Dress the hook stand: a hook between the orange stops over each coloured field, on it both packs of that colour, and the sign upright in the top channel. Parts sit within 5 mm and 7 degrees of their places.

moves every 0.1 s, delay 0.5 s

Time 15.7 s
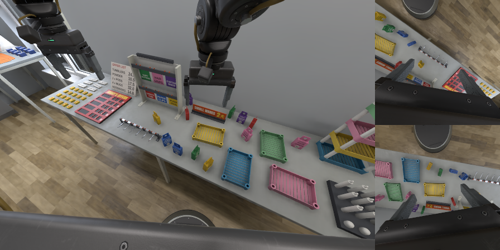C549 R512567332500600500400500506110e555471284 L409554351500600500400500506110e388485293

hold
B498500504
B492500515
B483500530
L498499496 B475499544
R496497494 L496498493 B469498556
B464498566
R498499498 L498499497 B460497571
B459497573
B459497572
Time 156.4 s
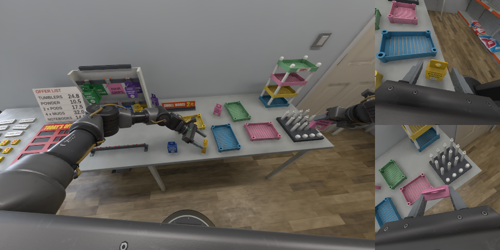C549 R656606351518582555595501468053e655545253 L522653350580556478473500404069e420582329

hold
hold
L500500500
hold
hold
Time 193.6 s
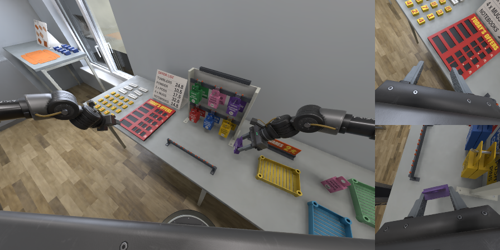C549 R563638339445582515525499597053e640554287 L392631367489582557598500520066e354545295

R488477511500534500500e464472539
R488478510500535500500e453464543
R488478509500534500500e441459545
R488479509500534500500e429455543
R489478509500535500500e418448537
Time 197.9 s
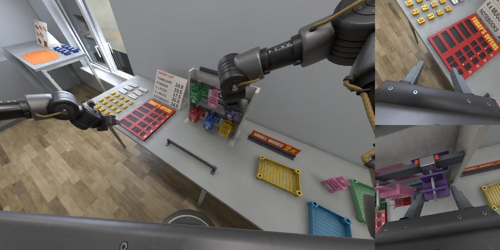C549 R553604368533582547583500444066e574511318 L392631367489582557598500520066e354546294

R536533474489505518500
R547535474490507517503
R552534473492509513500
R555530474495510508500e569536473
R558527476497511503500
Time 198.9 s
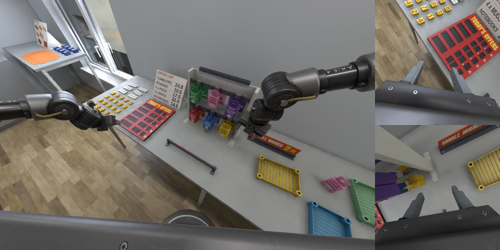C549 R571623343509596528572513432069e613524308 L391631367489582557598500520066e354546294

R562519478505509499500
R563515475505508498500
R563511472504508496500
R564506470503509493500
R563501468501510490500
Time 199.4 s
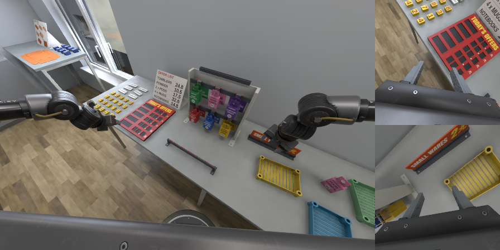C549 R602636334513595527558515420069e638540288 L392631367489582556598500520066e354546294

R563497465500511488500
R561495462498511486500
R558494459497511485500
R554495458496511486500
R545498463495509488500
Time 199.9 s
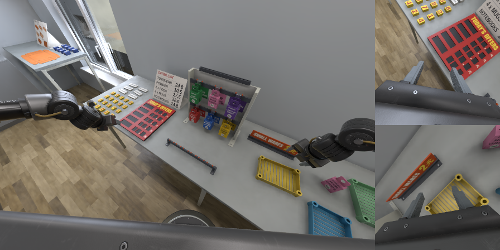C549 R633643322522593531546518413069e653550259 L392631367489582557598500520066e354546295

R531502474496507491500
R517505486498504494500
R507505494499502497500
R502504498
hold
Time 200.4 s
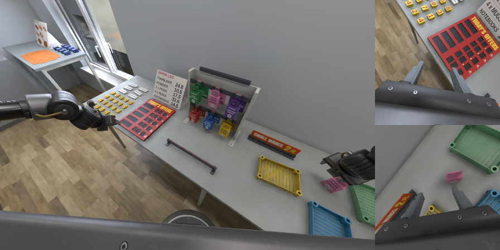C549 R663641303547586522532507405069e657553240 L392631367489582557598500520066e354546294

hold
hold
R502509501
R504519501500499500500
R507530501
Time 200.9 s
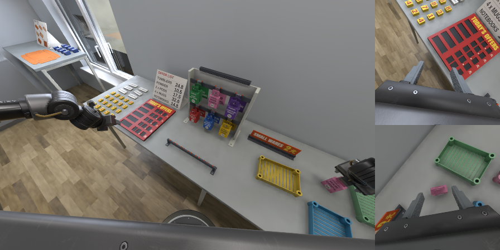C549 R672643295555582515526500403069e657554237 L392631367489582556598500520066e354546294

R508535501
R507532501
R505522502
R502513501
R501506500500500500482
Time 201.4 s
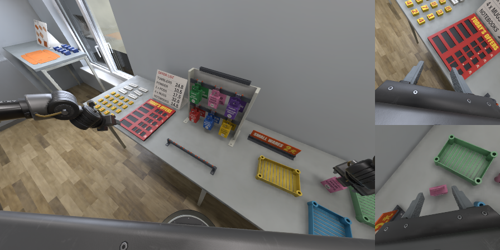C549 R673646295555582515526500403069e657554238 L392631367489582557598500520066e355546295

R500503499
R500501500
hold
hold
hold
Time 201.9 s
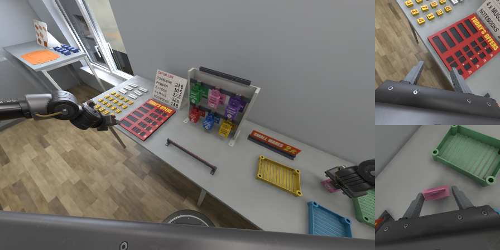C549 R676659296555582515526500404069e656557244 L392631367489582556598500520066e354546294

R500490500
R499479501
R496471503500499500500
R491471507501498502500
R479474517502497504500
R465478526502494507500
R451485535502492509500
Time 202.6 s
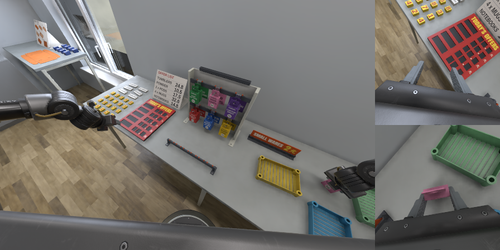C549 R676659296555582515527500404053e656557244 L392631367489582556598500520066e354546294

R442491538502490511500
R435496538502490512500
R433499535501489513500
R433500532500490512500
R432499530499490512500
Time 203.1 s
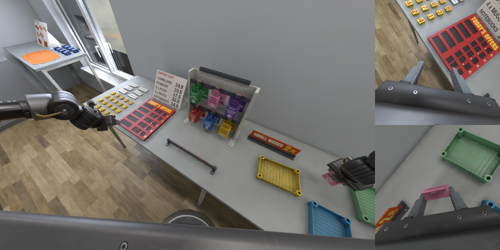C549 R668646302550584520531504405053e657554242 L392631367489582557598500520066e354546295

R431497529498490511500
R431495527497491511500
R432492526496492509500
R432488525496492508500e472490552
R432484523495491506500
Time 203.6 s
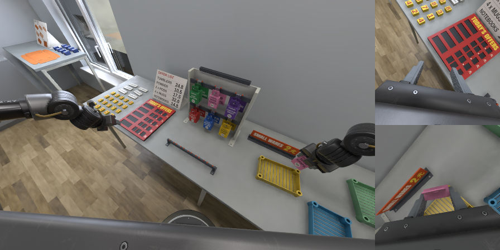C549 R637644320529592528545513412053e654553258 L392631367489582557598500520066e354546295

R434480521495492504500
R434476518496492502500e458478549
R434472516497492502500e454470545
R437469514498492502500e453466538
R438467514499492502500e452464532
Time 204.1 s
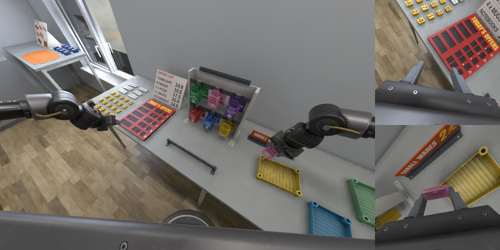C549 R603641333509596526555517418053e643551283 L392631367489582557598500520066e354546295

R440464518501492502500e454465526
R442464522503492501500e455471522
R445466528505492497500e444471522
R447470534507492491500e429464521
R450475538509493484500e412463518
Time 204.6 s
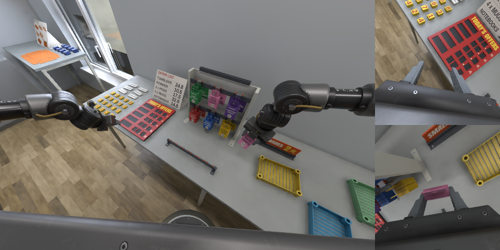C549 R571629342501598521565515426053e622540305 L392631367489582556598500520066e355546294

R453479539511494480500e400467511
R459480538513496478500e402479504
R466481538514497479500e408486496
R481485532511498484500e433492493
R496490526507498491500e463496494
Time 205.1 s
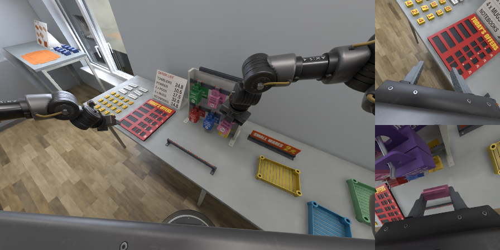C549 R543612354502597526575516436053e594523318 L391631367489582557598500520066e354546295

R505495517504499496500
R506499509
hold
R501500501
R500500500
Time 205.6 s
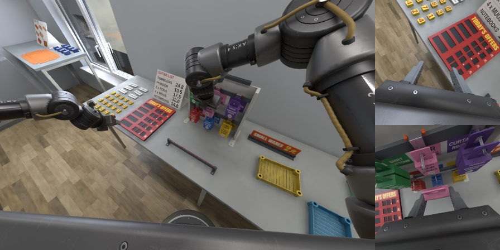C549 R524603372529585545583501444053e551513319 L392632367489582557598500520066e355546294

hold
hold
hold
hold
R503500504500501500500
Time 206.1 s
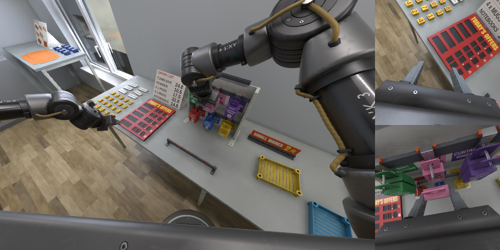C549 R525602377532582548583500444053e547513318 L392631367489582557598500520066e354545294

R507501508
R509503511
R510504511
R508505511
R507505509
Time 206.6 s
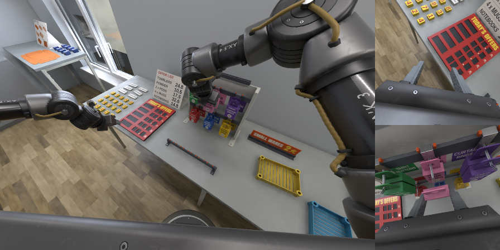C549 R525602377532582548583500444053e548513318 L392631367489582557598500520066e354545294

R505505507
R503503504
R501502502
hold
hold
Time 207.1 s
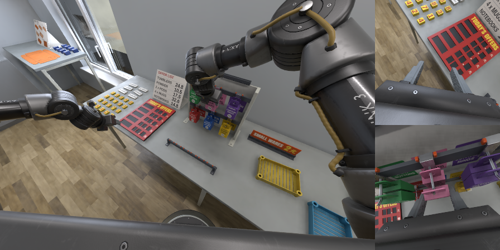C549 R529603382532582547583500444053e550515320 L392631367489582556598500520066e354545294

R500499500
hold
hold
R500500500500501500513
hold
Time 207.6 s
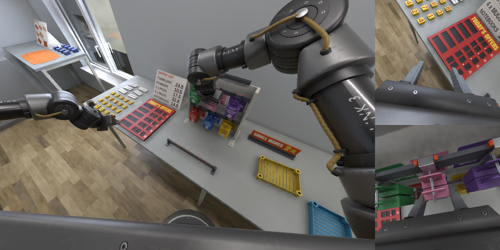C549 R531605384532582547583500444053e550517321 L392631367489582557598500520066e355546294

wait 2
R499500498
R495498490
R489497482500499500500
R487497475499498501500
R490500472498496502500
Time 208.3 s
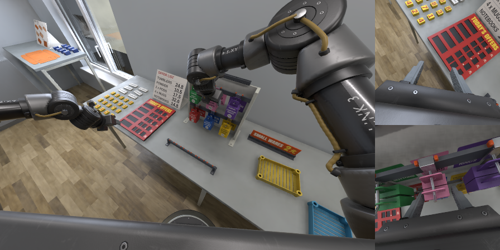C549 R531605384533582547582500443066e550517321 L392631367489582557598500520066e355546294

R506505471495490504500
R523509471492484506500e555487498
R538512469492479507500
R546514465493475507462
R549515463495474504500
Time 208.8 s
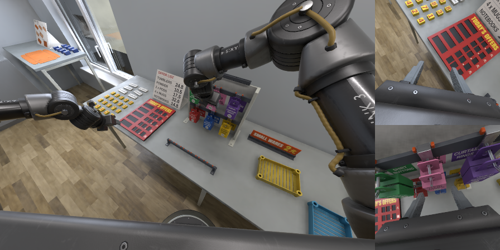C549 R526604377531583547583500445066e549515320 L392631367489582557598500520066e355546294

R550514466497473500500e587517481
R551517474500472498500e588527475
R552520484502472499500e591540466
R556522494503473500500e592550454
R558523501504473501500e583549445
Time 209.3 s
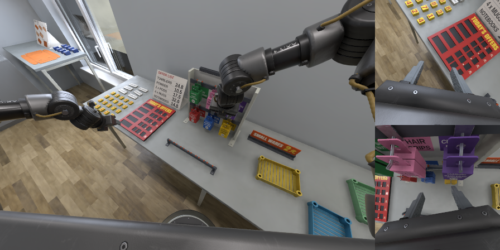C549 R540609361508589544596504474066e577511317 L392632367489582556598500520066e354546294

R559524507505474500500
R557524512505474500500e549542450
R555525516504473500500
R555525519503473501500
R556524518503474502500
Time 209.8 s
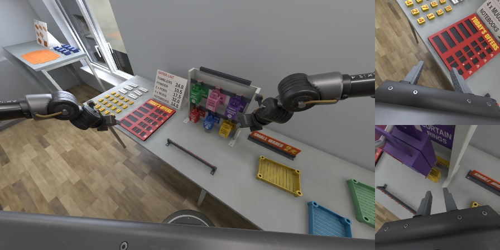C549 R566618352488589545598503520028e621525303 L392632367489582556598500520066e355546294

R557524514503475502500
R555526509504477502500
R549528505504481502500
R533527502503487501500
R517524501502494500500
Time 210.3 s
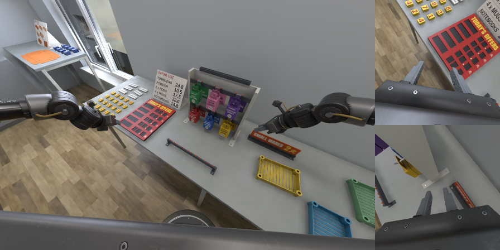C549 R594631359467585540580502561028e643544282 L392631367489582557598500520066e354546295

R505516501501498500500
R501509500
hold
hold
hold
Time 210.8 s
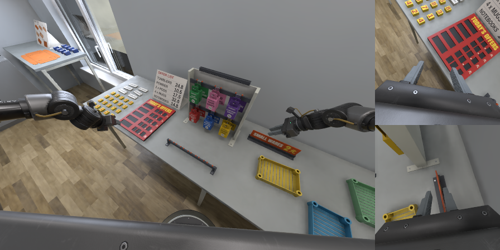C549 R616644362453582532557500582028e643552283 L392631367489582557598500520066e354546294

hold
R499511500
R499521501
R499529501
R501527501
R500520500501500500500
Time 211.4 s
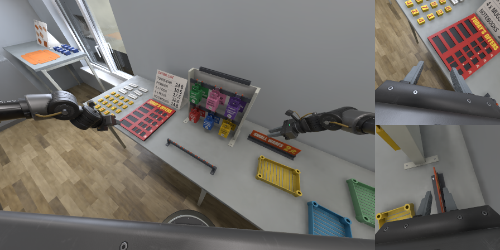C549 R617647362453582532556500583028e642555285 L392631367489582557598500520066e354546294

R500510499501500500472
R500503499
hold
hold
hold
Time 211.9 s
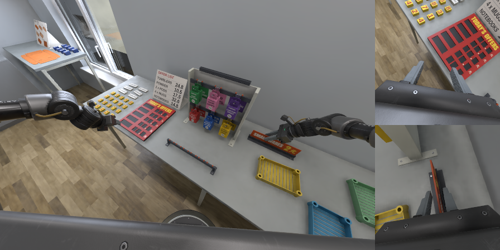C549 R617658363453582532556500583028e639561287 L392632367489582556598500520066e354546294

hold
R500500500
hold
hold
R500493500
R500484500
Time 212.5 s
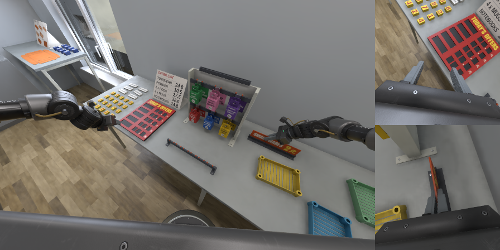C549 R617659363453582533556499583003e639563287 L392631367489582557598500520066e354546294

R500475500
R500470500
R497465502500500501500
R493461507
R483457518501500503500
R474453528501500504500
R466452535501500505500
R465452536501500505500
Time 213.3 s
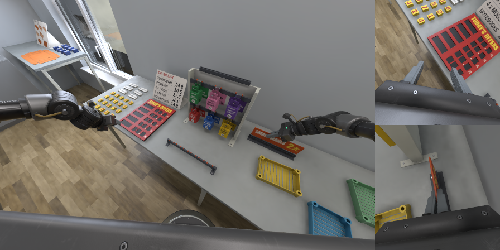C549 R617651363453582533556499583003e641558285 L392631367489582557598500520066e354546294

R465449536502500505500
R469447533502500504500
R470445531501500503500
R470445529500500502500
R467445528
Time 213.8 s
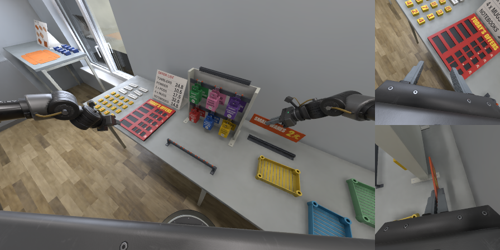C549 R608630372449579534556501583003e639548288 L392631367489582557598500520066e354546295

R464447526499499499500
R462449524500499498500
R460449521501500497500
R458450516502500496500
R456450513502500495500
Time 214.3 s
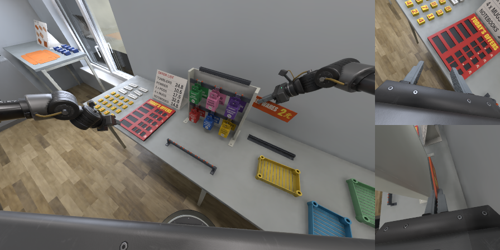C549 R592604389444575535556503583003e629538299 L392631367489582557598500520066e354546295

R453453511501500494500
R449457510500500494500
R445463510497500494500
R442468509496501495500
R442476506495501496500
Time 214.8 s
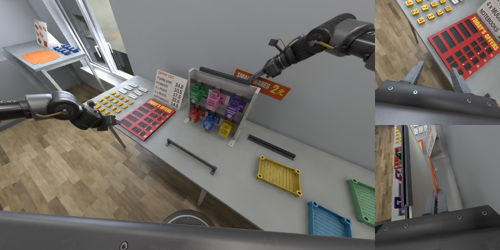C549 R573579400446577535556501583003e613524308 L392632367489582556598500520066e355546294

R447484503496501497500
R464498501
R480508501499500500500
R494511500
R500508500
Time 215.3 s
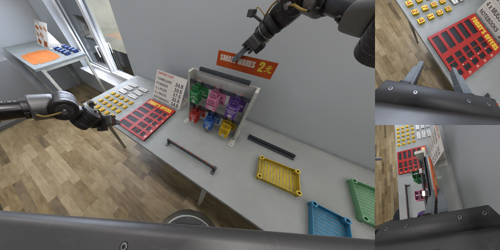C549 R548559405454582533556498583003e586510315 L392632367489582557598500520066e354546294

hold
hold
hold
hold
hold
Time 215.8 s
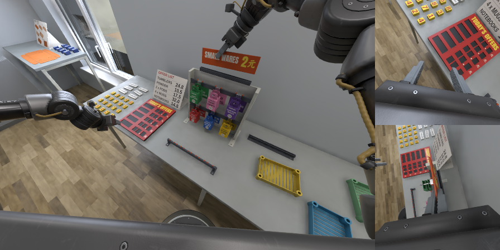C549 R531557406456585530556500583003e569510318 L392632367489582557598500520066e355546294

hold
hold
hold
R500504502
R502509505500499499500
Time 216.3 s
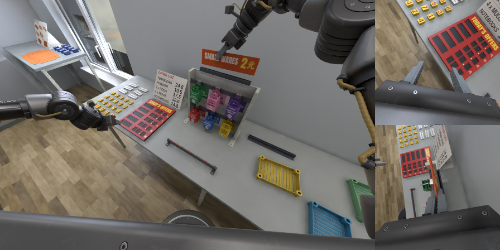C549 R532558406456584530556500583003e570510318 L392632367489582557598500520066e355546295

R502513506
R501513505
R501511503
R500509501
R499507500
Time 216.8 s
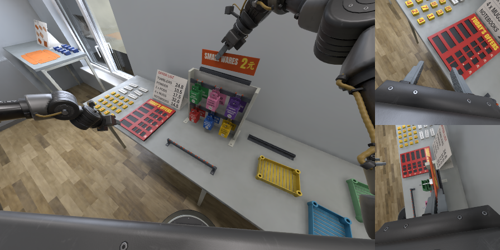C549 R532559406456585530556500583003e570511319 L392632367489582557598500520066e355546295

R498506501501500501500
R499505501501500502500
R501504500501500502500
R502503499502500502500
R502503499502500502500
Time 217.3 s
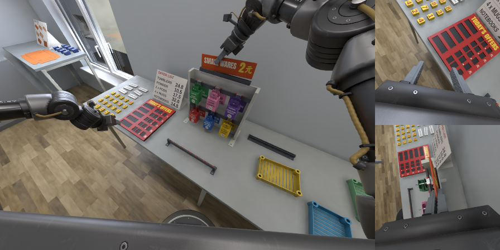C549 R532565408456585530556499583003e569514320 L392632367489582557598500520066e355546294

R501503499
R501503499500500501500
hold
hold
R500501500500500500500
